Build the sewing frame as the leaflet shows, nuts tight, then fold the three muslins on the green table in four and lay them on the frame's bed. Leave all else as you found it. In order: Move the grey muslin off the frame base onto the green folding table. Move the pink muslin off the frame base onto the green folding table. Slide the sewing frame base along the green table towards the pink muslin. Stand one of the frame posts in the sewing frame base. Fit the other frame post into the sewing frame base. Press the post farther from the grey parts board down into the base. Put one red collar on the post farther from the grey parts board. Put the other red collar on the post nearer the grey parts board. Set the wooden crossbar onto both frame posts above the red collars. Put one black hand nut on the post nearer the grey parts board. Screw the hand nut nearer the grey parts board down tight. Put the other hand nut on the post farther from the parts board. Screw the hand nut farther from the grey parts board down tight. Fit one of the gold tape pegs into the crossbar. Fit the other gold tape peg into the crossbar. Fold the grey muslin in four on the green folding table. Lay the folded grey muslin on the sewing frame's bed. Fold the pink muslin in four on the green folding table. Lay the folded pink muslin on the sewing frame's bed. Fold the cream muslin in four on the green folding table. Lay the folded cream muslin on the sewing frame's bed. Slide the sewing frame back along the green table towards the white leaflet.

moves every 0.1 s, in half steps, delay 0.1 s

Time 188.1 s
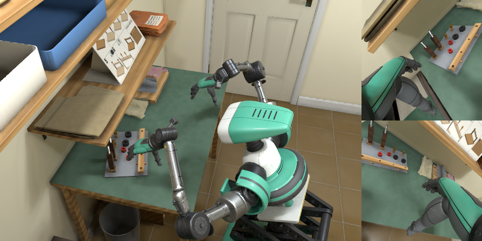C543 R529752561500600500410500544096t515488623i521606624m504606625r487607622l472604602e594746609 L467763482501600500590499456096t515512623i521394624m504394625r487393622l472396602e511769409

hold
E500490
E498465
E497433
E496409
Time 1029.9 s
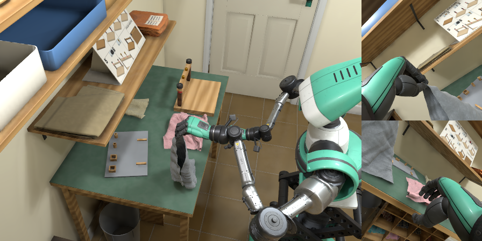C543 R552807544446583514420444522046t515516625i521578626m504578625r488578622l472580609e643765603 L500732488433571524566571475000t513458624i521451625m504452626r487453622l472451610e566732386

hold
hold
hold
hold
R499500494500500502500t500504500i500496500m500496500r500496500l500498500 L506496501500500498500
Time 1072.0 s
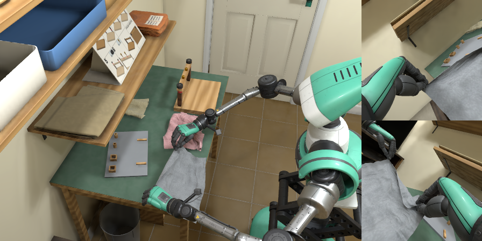C543 R497797528446577465436436458000t513539625i520551626m504549625r487547622l472549610e611756592 L470793455450579535565561455000t512455624i521451625m504450627r487453622l472451610e576750378

R516508499 L530502495
R520510499 L532504497
R522508498 L534506496
R522506496 L534506494
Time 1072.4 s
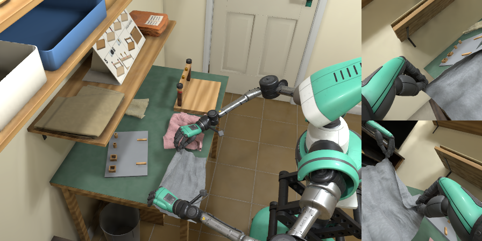C543 R500799528446577465436436458000t513539625i520551626m504549625r487547622l472549610e613758593 L476794454450579535565561455000t512455624i521451625m504450627r487453622l472451610e580752374

R522504498 L534506494
R522504496 L534504496
R522506498 L534506498
R522508498 L534506496
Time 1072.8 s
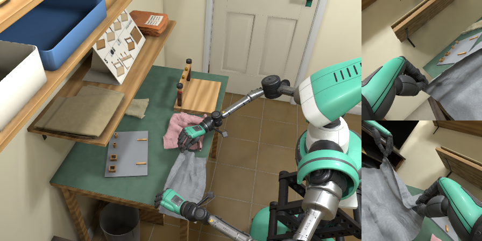C543 R505800528446577465436436458000t513539625i520551626m504549625r487547622l472549610e617759595 L483795453450579535565561455000t512455624i521451625m504450627r487453622l472451610e586754371

R522508498 L534506496
R520506499 L534506496
R522508496498498502500 L534508496500502500500
R522510498 L532510497500502502500
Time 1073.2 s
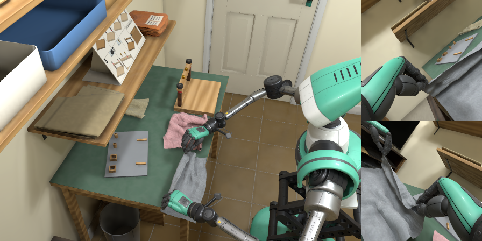C543 R509802527446577465436436458000t513539625i520551626m504549625r487547622l472549610e620760596 L490796452450579535565562455000t512455624i521451625m504450627r487453622l472451610e591755368

R522512498498498502500 L532510499
R520510499498498502500 L532512497e525506490
R520512499 L532514497502500502500e525504490
R518512499498498502500 L532516499e525512494
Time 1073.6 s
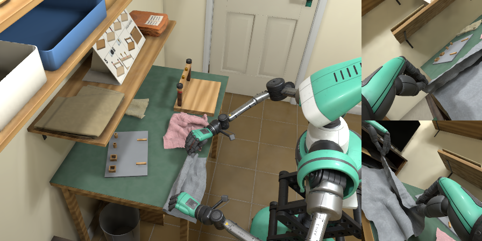C543 R514804527445575464437434458000t513539625i520551626m504549625r487547622l472549610e624765597 L496799451449578536564562455000t512455624i521451625m504450627r487453622l472451610e596756366

R518512499 L532516499
R520514497498498502500 L530518499500502502500
R518512497 L528518497
R518514497498498500500 L528518497502500502500
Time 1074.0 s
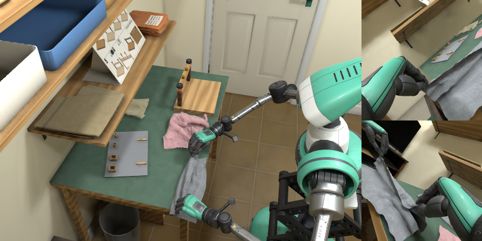C543 R518807526445574462439433458000t513539625i520551626m504549625r487547622l472549610e628769596 L502802450448577536563563455000t512455624i521451625m504450627r487453622l472451610e602759365

R516514499498498500500 L526518498502500502500
R516516499498498502500 L526522498502500502500
R516514499 L526522496
R516516497500498502500 L526522496500500502500
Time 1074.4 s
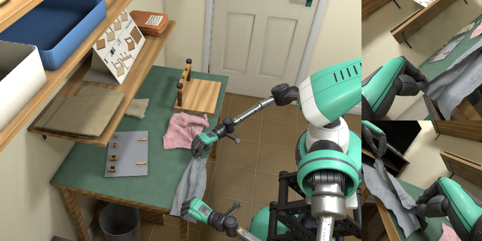C543 R521810526445573461440432458000t513539625i520551626m504549625r487547622l472549610e632772596 L508806449447576537562565456000t512454623i521451625m504450627r487453622l472451610e608764365

R514516500500498502500 L524522496501500504500
R514518498498498502500 L522524498
R514516498498498500500e518524489 L520524499502500502500
R512514498498498500500e516520489 L516522497
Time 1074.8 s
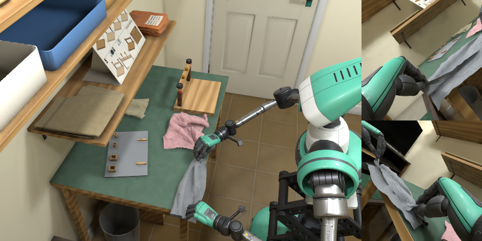C543 R524813525444573460441431457000t513539625i520551626m504549625r487547622l472549610e636776594 L513811448446575538561566457000t512454623i521451625m504450627r487453622l472451610e616771367

R510512498 L514520498
R506508501 L510514498
R504508499 L508510499
R502504500
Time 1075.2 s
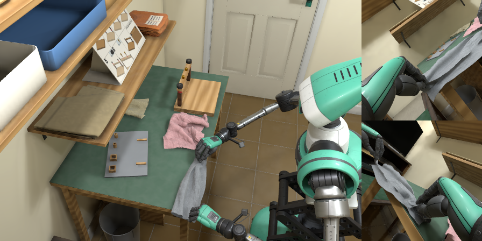C543 R526816525445572459442431457000t513539625i520551626m504549625r487547622l472549610e638779592 L516815448446575538561566457000t512454623i521451625m504450627r487453622l472451610e621775369

hold
hold
hold
R498496500500498502500 L498496502
R496492501500496502500 L494490503
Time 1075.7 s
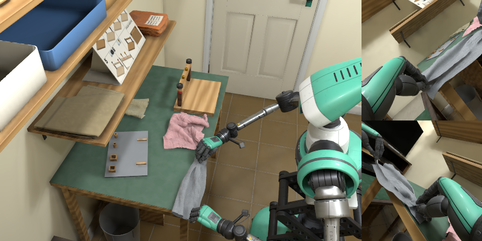C543 R526817525445572459442431457000t513539625i520551626m504549625r487547622l472549610e639780592 L516816448446575538561566457000t512454623i521451625m504450627r487453622l472451610e622776370

R492488501501496504500 L490484502
R490484502501496504500 L486480502
R488482502501494504500 L482478503
R486478502501492506500 L478474504
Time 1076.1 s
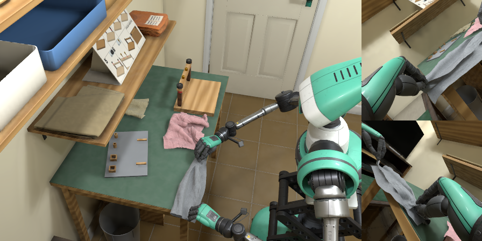C543 R525814525444571457445430455000t513539625i520551626m504549625r487547622l472549610e638779592 L514813448446575538561566457000t512454623i521451625m504450627r487453622l472451610e619773368

R482478503503492506500 L474472504
R482476503503492506500 L474472504
R482476503501490506500 L472472503
R482478503501490506500 L472474505
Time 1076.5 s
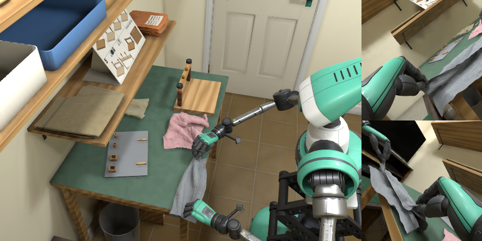C543 R521810526444570455450428451000t513539625i520551626m504549625r487547622l472549610e634777593 L509808449446575538561567457000t512454623i521451625m504450627r487453622l472451610e612769367

R480480503501492506500 L472474505
R478480504501492506500 L470476505
R480480503501490508500 L470476505
R481478505503490508500 L468476505
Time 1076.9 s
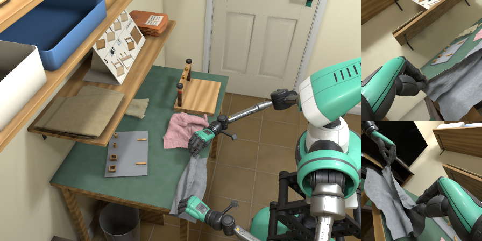C543 R517806526444568452456427448000t513539625i520551626m504549625r487547622l472549610e630776592 L503802450446575539561567457000t512454623i521451625m504450627r487453622l472451610e605764366

R479480506503490508500 L468478503
R476478504503488508500 L468478503
R476480504503488508500 L466480506
R476480504503488508500 L465480506500498502500
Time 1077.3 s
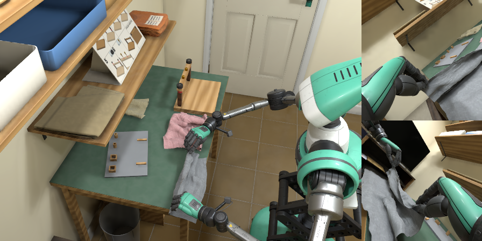C543 R513801527444566449465426443000t513539625i520550626m504549625r487547622l472549610e625775590 L497798452446575539561567457000t512454623i521451625m504450627r487453622l472451610e599761367

R476482504502488510500 L465482506
R474482504502488510500 L466484506
R475486506503488508500 L465488506
R475488506503488508500 L465490506
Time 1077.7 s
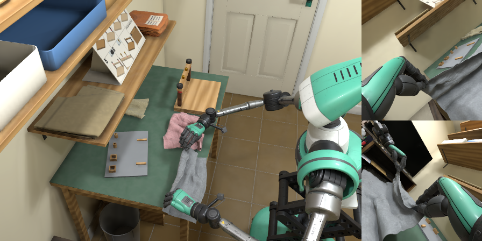C543 R508798528445563445475425439000t513539625i520550626m504549625r487547622l472549610e618774587 L489794453445574538561567457000t512454623i521451625m504450627r487453622l472451610e593759369

R475492506503492506500 L465492506
R473494507501494504500 L465494506
R473496507 L465496506
R472496505 L463496508
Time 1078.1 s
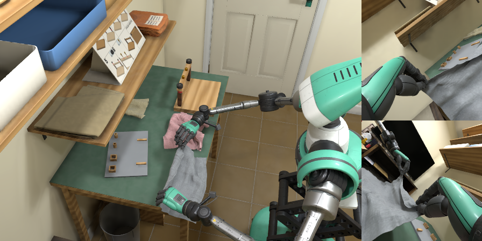C543 R502796529446562443482425436000t513539625i520550626m504549625r487547622l472549610e611772583 L482793455445574539561567457000t512454623i521451625m504450627r487453622l472451610e587758372

R472496505 L463496508
R473498507 L463496508
R473498507 L465498508
R473498507 L465498506
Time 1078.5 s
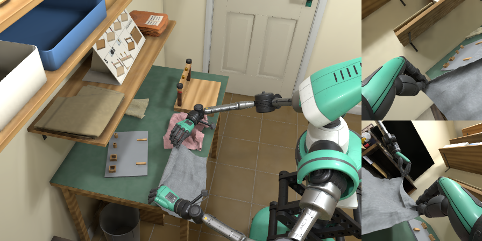C543 R497795530446562442482425436000t513539625i520550626m504549625r487547622l472549610e605770578 L474792457445574539560567457000t512454623i521451625m504450627r487453622l472451610e581758376

R477498506 L468498505
R481498505 L473498507
R485498505 L481498505
R490498502 L487498504500498500500
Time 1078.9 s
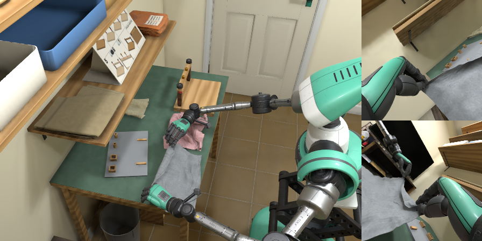C543 R492795532446562442482425436000t513539625i520550626m504549625r487547622l472549610e600768573 L467792458445574539560567457000t512454623i521451625m504450627r487453622l472451610e576757380

R494500501
hold
hold
hold
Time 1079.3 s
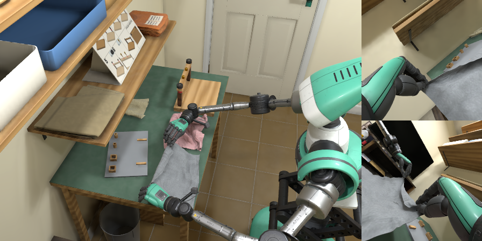C543 R490795532446562442482425436000t513539625i520550626m504549625r487547622l472549610e598767571 L466792459445574538561567457000t512454623i521451625m504450627r487453622l472451610e574757382

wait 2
R500502500 L504502497
R500506500 L508504497
R502512500 L514508498
R502516502 L518512497
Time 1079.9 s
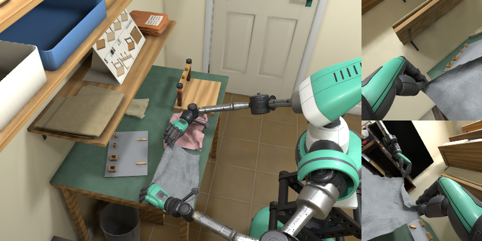C543 R490796532446562442482425436000t513539625i520550626m504549625r487547622l472549610e598767570 L466793458445574538561567457000t512454623i521451625m504450627r487453622l472451610e575757381

R502518502 L521514494
R502516500 L524512496
R502518500 L524510496
R502516500 L526508496500502500500
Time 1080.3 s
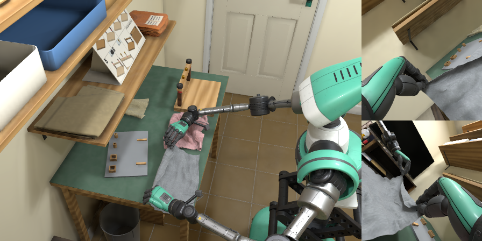C543 R490800532446562442482425436000t513539625i520550626m504549625r487547622l472549610e597768569 L470795457445574538561567458000t512454623i521451625m504450627r487453622l472451610e578760379

R506514501 L526506496
R510512498 L528504495
R516512499 L528502497
R518510499 L528502495
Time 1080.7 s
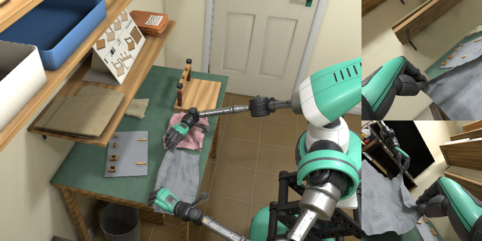C543 R491803532446562442482425436000t513539625i520550626m504549625r487547622l472549610e598769568 L476797456445574539561567457000t512454623i521451625m504450627r487453622l472451610e583761377

R520508499 L528504495
R520508499 L526506496
R520508497 L526508498
R518508499 L526508498
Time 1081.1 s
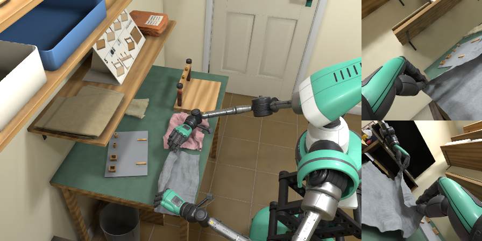C543 R495805531446562442482425436000t513539625i520550626m504549625r487547622l472549610e602772572 L481798455445574539561567457000t512454623i521451625m504450627r487453622l472451610e587763374

R518506497 L526508498
R518506499 L524510496
R520504497 L524512496
R520504497 L524514498
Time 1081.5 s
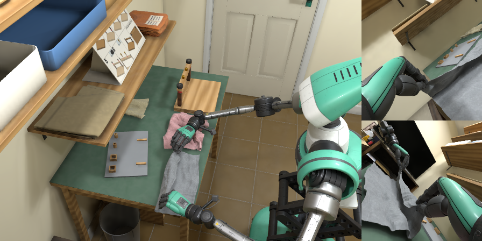C543 R499806531446562442482425436000t513539625i520550626m504549625r487547622l472549610e606774575 L486800454445574539561567457000t512454623i521451625m504450627r487453622l472451610e591765372

R518504497 L522514498
R516504497 L520512497
R514502498 L516510497
R510502498 L512508498
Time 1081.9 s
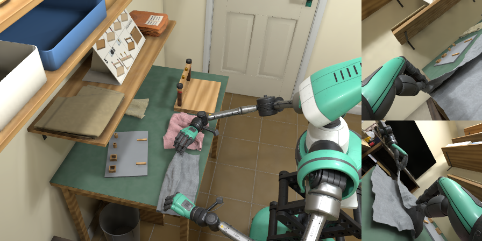C543 R503807530446562442482425436000t513539625i520550626m504549625r487547622l472549610e610776578 L491803454445574538561567458000t512454623i521451625m504450627r487453622l472451610e595767371

hold
R502500500
hold
hold
R504500499 L504502499
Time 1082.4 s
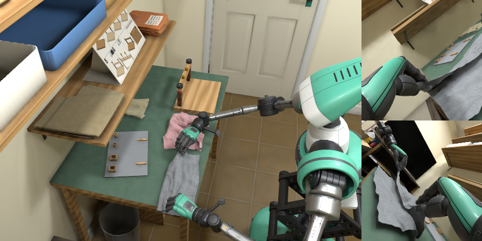C543 R504808530446562442482425436000t513539625i520550626m504549625r487547622l472549610e611776579 L492804453445574538561567458000t512454623i521451625m504450627r487453622l472451610e597768371

R506502499 L510504498
R510504498 L516508499
R514504498 L518508499
R516506499 L520512499
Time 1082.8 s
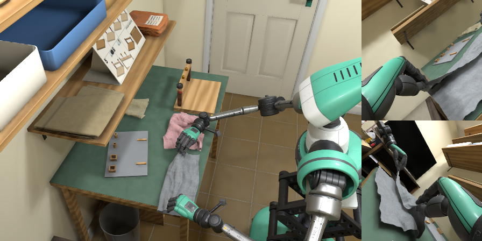C543 R505808530446562442482425436000t513539625i520550626m504549625r487547622l472549610e612777579 L494805453445574538561567458000t512454623i521451625m504450627r487453622l472451610e599769371

R516506499 L522512496
R514508500 L522512496500502500500
R514506498 L520512497
R514506498 L520514497
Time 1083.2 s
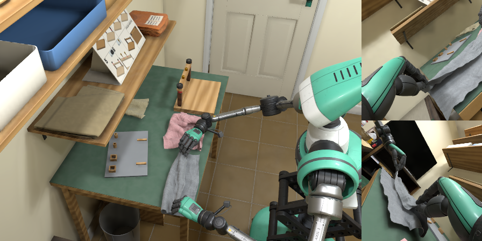C543 R508810530446562442482425436000t513539625i520550626m504549625r487547622l472549610e615778581 L498807452445574539561567457000t512454623i521451625m504450627r487453622l472451610e603771370

R516506497 L520514499
R516508497 L522514498
R514508498 L520514499
R514508498 L520514497
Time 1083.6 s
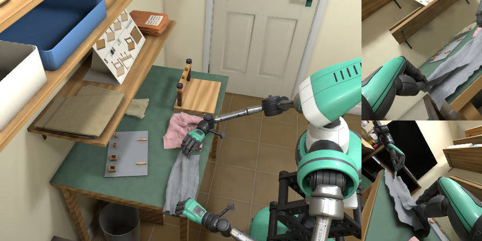C543 R511811529446562442482425436000t513539625i520550626m504549625r487547622l472549610e618779582 L502810452445574539561567457000t512454623i521451625m504450627r487453622l472451610e607773370

R514508500 L520514497
R514508500 L520516497
R514508500 L518514497
R512506498 L514512498
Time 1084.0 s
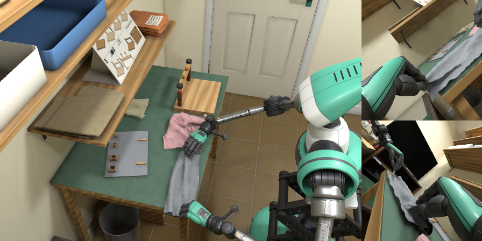C543 R514813529446562442482425436000t513539625i520550626m504549625r487547622l472549610e620780583 L506813451445574539561567457000t512454623i521451625m504450627r487453622l472451610e612776371

R508504497 L510508498
R504502499
hold
hold
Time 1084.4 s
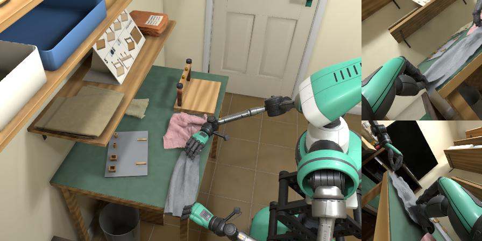C543 R516814529446562442482425436000t513539625i520550626m504549625r487547622l472549610e622781584 L509815450445574538561567457000t512454623i521452625m504450627r487453622l472451610e614777371

hold
R504500499 L504500499
R510500498 L510502498
R514502500 L512502498
R514502502 L512502498
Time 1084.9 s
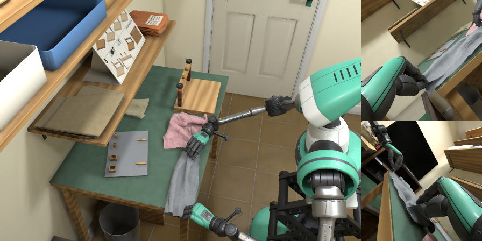C543 R517814528446562442482425436000t513539625i520550626m504549625r487547622l472549610e623781584 L510816450445575538561567457000t512454623i521452625m504450627r487453622l472451610e615777371

R512502500 L512502498
R512500500 L512502498
hold
hold
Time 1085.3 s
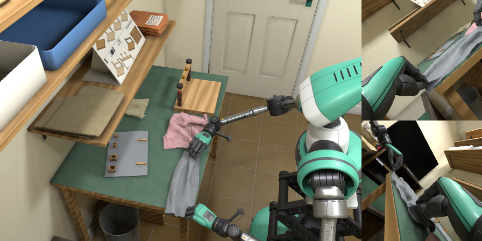C543 R519815529446562442482425436000t513539625i520550626m504549625r487547622l472549610e625781585 L512816450445574538561567457000t512454623i521452625m504450627r487453622l472451610e618778371

R500500498
hold
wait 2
Rt504519493i500490496m500498498r500502500l500502500 L500498502t504489495i499507497m501506496r500498500l500498500
R500496498t503506497i501504501m500507500r500508500l499509501 L498496502t503502499i500496500m500494500r500489501l499492501
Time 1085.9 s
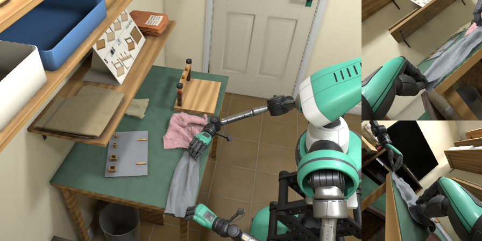C543 R519815528446562442482425436000t513539625i520550626m504549625r487547622l472549610e625781585 L512816450445574538561567457000t512454623i521452625m504450627r487453622l472451610e618778371

R499494496t502491499i501514501m500516501r499518501l499520501 L496496503t503516501i500485501m500486499r500485500l499479501
R499494496t502486499i500515500m500514500r500519500l500521500 L496496503t503521502i500485500m499480501r500484500l500478500
R499494496t502483500i500517498m500514500l501514499 L496494503t502522501i500485500m501486498r501491499l502486499
R499494496t500491500i500510499r501507499 L496494503t500511500i500491500m501493499r500491500
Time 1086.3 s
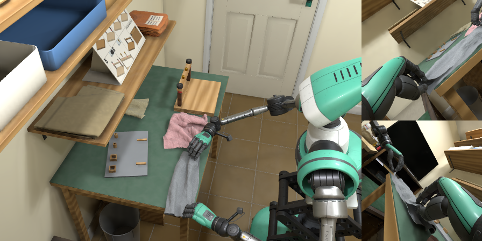C543 R519814528446562442482425436012t515533624i521560626m504562625r487562622l471566611e625781585 L511816450445574538561567457011t515465624i521440626m503438626r487440622l471433611e617777371

R499494494t500497500i500505500r500503500l501501499 L496494503t500503500r500494500
R499494494 L496494503
R499494496 L496494503
R500494498 L496496503
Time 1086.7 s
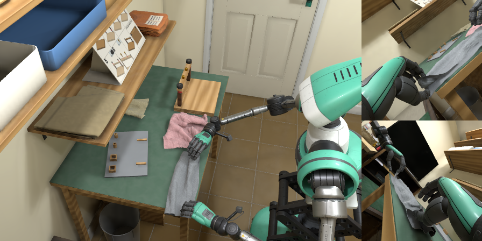C543 R519813527446562442482425436030t515524624i521569625m504569625r487569622l472571609e625781586 L510814451445574538561567457029t515476624i521432626m504431625r487431622l473428610e616777371

R507496505 L503498495
R514496510 L512500488
R519498515 L519500483
R519498517 L519500483
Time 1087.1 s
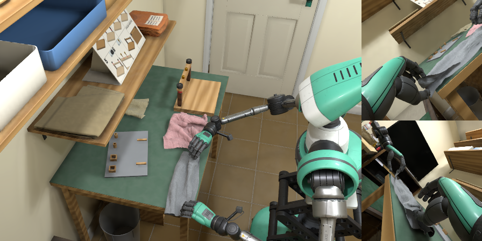C543 R520812528446562442482425436030t515524624i521569625m504569625r487569622l472571609e626780587 L511814450445575538561567457029t515475624i521432626m504431625r487431622l473428610e617776370

R521498519 L521502482
R522498521 L521504480
R524498522 L523504480
R524498520 L521502480
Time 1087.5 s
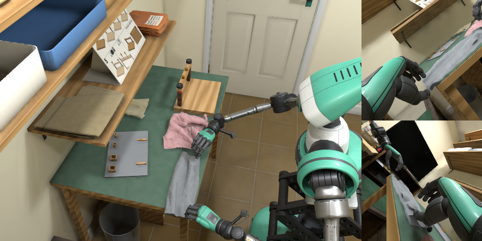C543 R524812531446562442482425436030t515524624i521569625m504569625r487569622l472571609e630779590 L515815446445574538561567457029t515475624i521432626m504431625r487431622l473428610e622775369

R514498512 L514502487
L505500495
hold
R500500500
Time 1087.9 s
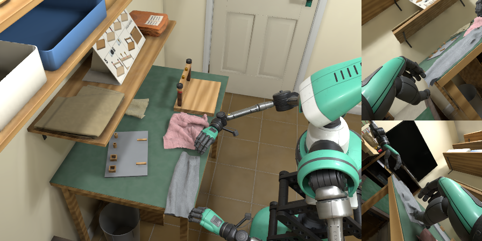C543 R528812534446562442482425436030t515524624i521569625m504569625r487569622l472571609e634779591 L518815443445574538561567457029t515475624i521432626m504431625r487431622l473428610e626775369

Lt500502500i500497500m500498500r500498500l500498500
R509496505500504500500 L500500498502504500500t500508500i500492500m500492500r500492500l500492500
R518490509500508498500 L499498494502508502500t500511500i500489500m500489500r500489500l500489500
R531482517499512494500 L496498490503514504500
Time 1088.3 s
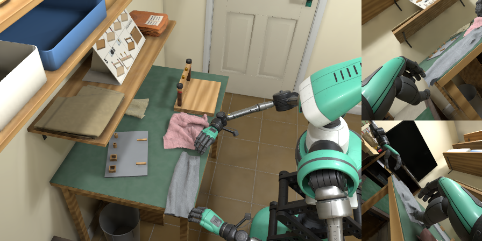C543 R528811534446562443482425436030t515524624i521569625m504569625r487569622l472571609e634779592 L518815443446574539561567457034t515477624i521428626m504428625r487428622l473426610e626775369

R541478524499516492500 L496498489505520503500
R545476527499520492500 L494498487505522505500
R545476527499520492500 L494498487505524505500
R543478527498520490500 L494500487505524505500
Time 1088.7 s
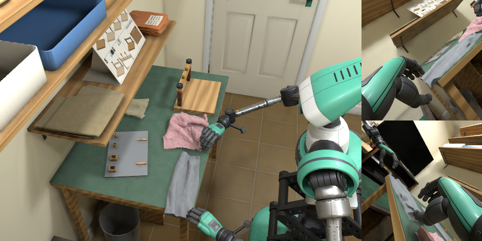C543 R535808539443564449471426439030t515524624i521569625m504569625r487569622l472571609e646774598 L517814441449571548553570452051t515486624i522420626m504420625r487419622l473417610e624773368

R541482527498520490500 L492500489507524505500
R537484528498522490500 L492500491507524503500
R536486530498522490500 L492500491505524503500
R536488530498522488500 L495500493505524505500
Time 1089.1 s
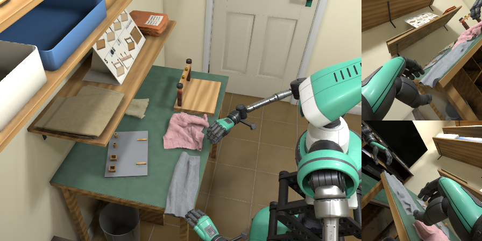C543 R544804545440568457457428446030t515524624i521569625m504569625r487569622l472571609e658766603 L516814440456567559541574447051t515486624i521420626m504420625r487419622l473417610e619773368

R535490528498522488500 L493500495505524505500
R533488529500522488500 L493500497507524503500
R531490529500522488500 L493500497506524501500
R531490529500522488500 L494502499506524501500
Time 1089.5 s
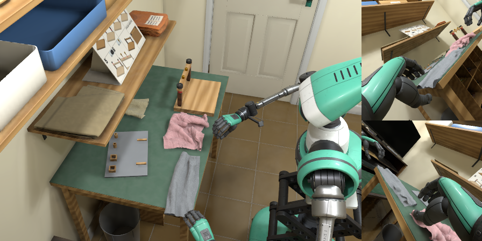C543 R551801552440572466443432454030t515524624i521569625m504569625r487569622l472571609e668758605 L515814439465563569529577444051t515486624i521420626m504420625r487419622l473417610e611774370

R531492529498522488500 L492500499504524501500
R529494530500522488500 L492500501504524501500
R528494532500522488500 L492500501504524501500
R523494531500520490500 L492502501506524501500
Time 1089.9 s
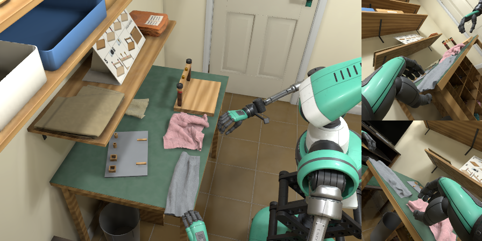C543 R557800558442577475431437464030t515524624i521569625m504569625r487569622l472571609e677752604 L514814440477560577518580443051t515486624i521420626m504420625r487419622l473417610e603776374

R521496527498520490500 L492500503506522501500
R514498522499516492500 L494500503504516501500
R511500514501510494500 L496500503502512500500
R506500509502506498500 L498500502500506500500
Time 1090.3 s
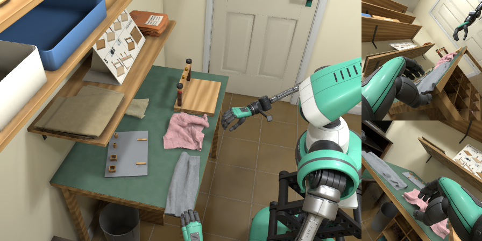C543 R562799563445581482423442475030t515524624i521569625m504569625r487569622l472571609e683749602 L513814441488556582508583445051t515486624i521420626m504420625r487419622l473417610e594779380

hold
hold
hold
hold
